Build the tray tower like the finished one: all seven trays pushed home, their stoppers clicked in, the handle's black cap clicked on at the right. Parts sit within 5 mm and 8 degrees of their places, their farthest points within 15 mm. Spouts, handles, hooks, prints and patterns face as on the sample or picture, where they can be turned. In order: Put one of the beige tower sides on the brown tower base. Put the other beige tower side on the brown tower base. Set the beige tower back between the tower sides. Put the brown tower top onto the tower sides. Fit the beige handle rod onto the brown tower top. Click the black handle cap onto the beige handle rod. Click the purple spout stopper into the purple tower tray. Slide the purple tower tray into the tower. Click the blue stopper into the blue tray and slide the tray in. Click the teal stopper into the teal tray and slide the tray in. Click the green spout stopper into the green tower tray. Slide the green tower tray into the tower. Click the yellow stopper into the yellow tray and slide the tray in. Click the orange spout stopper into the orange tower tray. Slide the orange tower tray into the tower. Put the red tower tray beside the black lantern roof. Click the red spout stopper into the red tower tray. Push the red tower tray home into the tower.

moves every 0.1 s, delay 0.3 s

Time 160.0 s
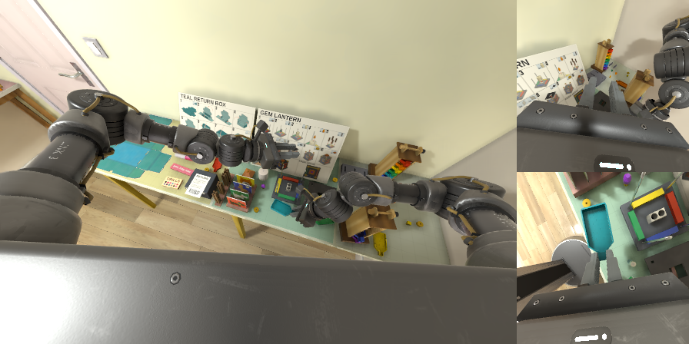C557 R536667314462590521549500587014e626596297 L533611348594528522523500403024e410567336

B496500475
B494500460
R503499498 L503500498 B492500447
L503500498 B490501437
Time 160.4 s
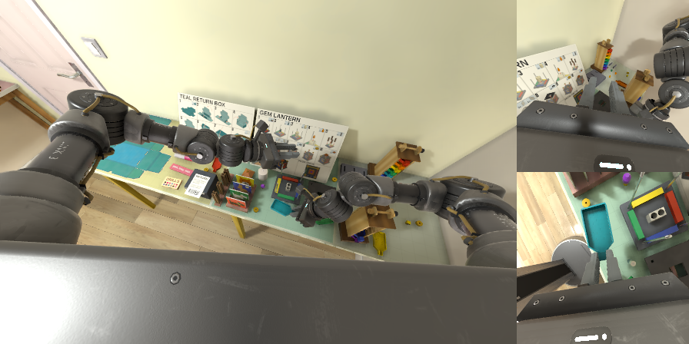C557 R536668314462590521549500587014e626596297 L533611348594528522523499403024e410567335

R501500499 B488501431
R500500499 L501499499 B488501429
B488501429
B489501430
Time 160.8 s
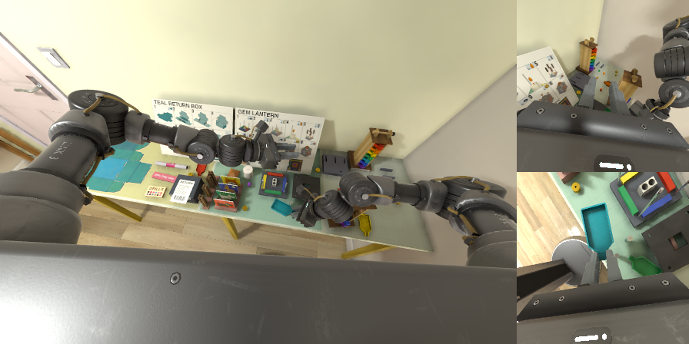C557 R536667314462590521549500587014e626595297 L533611348594528522523500403024e410567335

B490501437
B492500447
B493500459
R498500500 L497500500 B495500472
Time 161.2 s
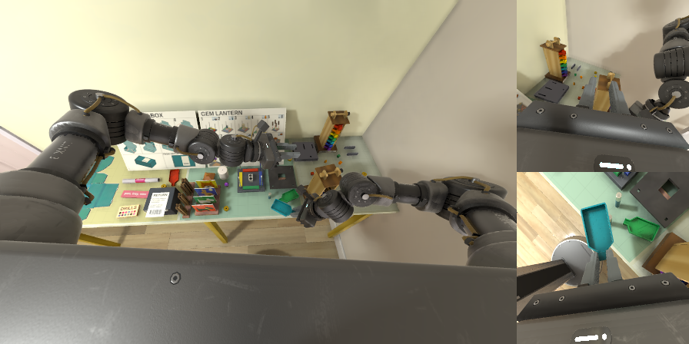C557 R536667314462590522549500587014e627596294 L534611348594528522523500403024e413567337

B497500486
R498500501 L497500501
hold
R499500501
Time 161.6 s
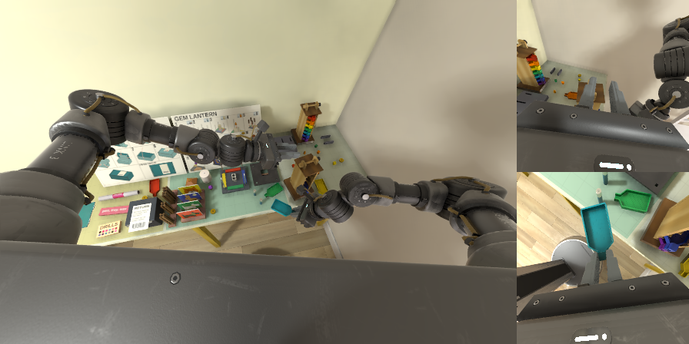C557 R536667314462590522549500587014e625596297 L533611348593528522523500403024e410567336

hold
hold
R513502504500506500500
R526504509500514500500
